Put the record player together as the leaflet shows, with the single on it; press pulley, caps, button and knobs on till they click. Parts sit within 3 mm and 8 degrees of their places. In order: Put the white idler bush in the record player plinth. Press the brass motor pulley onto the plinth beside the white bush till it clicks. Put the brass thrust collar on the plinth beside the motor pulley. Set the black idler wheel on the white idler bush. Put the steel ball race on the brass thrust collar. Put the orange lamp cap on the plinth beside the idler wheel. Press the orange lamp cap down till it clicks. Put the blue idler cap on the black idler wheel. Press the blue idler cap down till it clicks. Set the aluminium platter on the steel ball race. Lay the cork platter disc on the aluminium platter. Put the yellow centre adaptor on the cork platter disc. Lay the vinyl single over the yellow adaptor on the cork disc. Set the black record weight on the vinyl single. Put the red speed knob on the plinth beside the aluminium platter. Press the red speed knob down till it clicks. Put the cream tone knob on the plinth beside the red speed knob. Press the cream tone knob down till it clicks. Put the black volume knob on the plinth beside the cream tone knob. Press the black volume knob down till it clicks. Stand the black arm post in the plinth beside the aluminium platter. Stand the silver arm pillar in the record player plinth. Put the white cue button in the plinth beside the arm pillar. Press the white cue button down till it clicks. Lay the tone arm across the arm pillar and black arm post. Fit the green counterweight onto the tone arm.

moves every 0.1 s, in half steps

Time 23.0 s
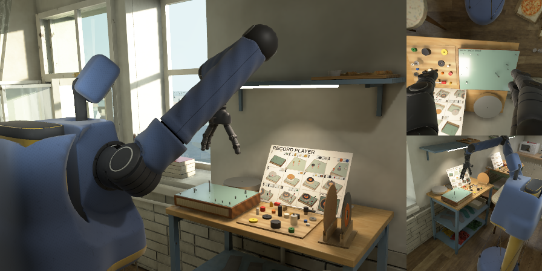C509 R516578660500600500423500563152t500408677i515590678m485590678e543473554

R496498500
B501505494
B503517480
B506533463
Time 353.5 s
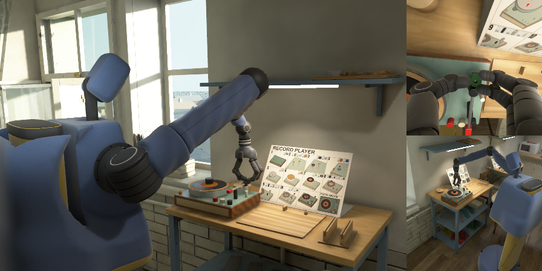C509 R550626688506600493582491444011t500482658i515517660m485514659e542505588

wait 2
Rt500503499i500495498m500498500
Rt500501500i500499500m500499500
Rt500499500i500501500m500501500
Rt500497500i500503500m500503500
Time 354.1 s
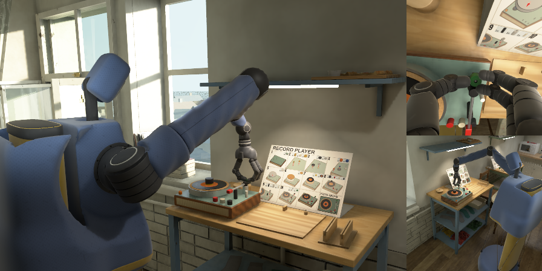C509 R550626688506600493582491444012t500481658i515517661m485514660e542506588

Rt500496500i500504500m500504500
Rt500495500i500505500m500507500
Rt500497500m500506500
hold
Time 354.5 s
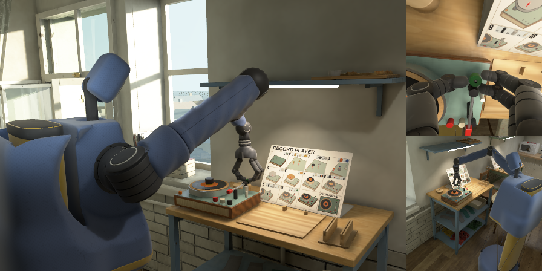C509 R550626688506600493582491443023t500476658i515522661m485521660e542506588

hold
hold
R497492500
R497472500
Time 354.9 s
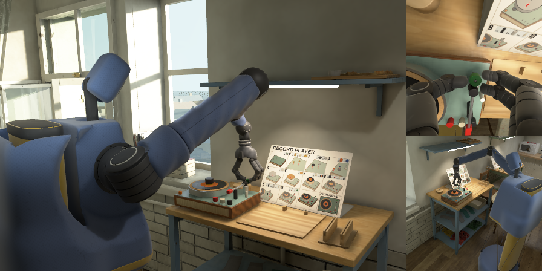C509 R550625688506600493582491444024t500476658i515523661m485522660e542505588

R498448499
R500424497
R502412491
R510412475
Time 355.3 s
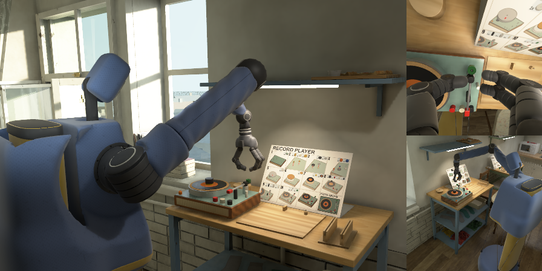C509 R551610687506600494582491443024t500476658i515523661m485522660e539498585

R520424457
R529444441
R533464437
R526480449
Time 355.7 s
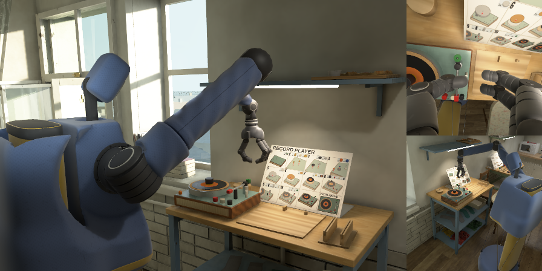C509 R558600675506600494582491443024t500476658i515523661m485522660e542490573

R515488466
R505492484
hold
hold
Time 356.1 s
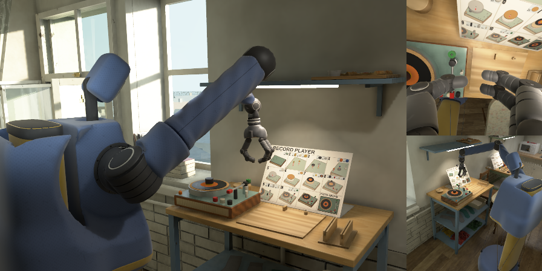C509 R559599672506600494582491444024t500476658i515523661m485522660e544488569

hold
hold
hold
hold
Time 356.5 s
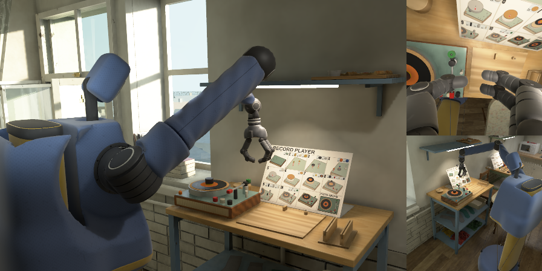C509 R559599672506600493582491443024t500476658i515523661m485522660e544488569

hold
hold
R497498500
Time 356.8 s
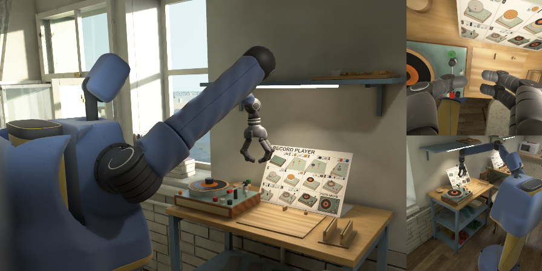C509 R559599672506600493582491443024t500476658i515523661m485522660e544488569

done
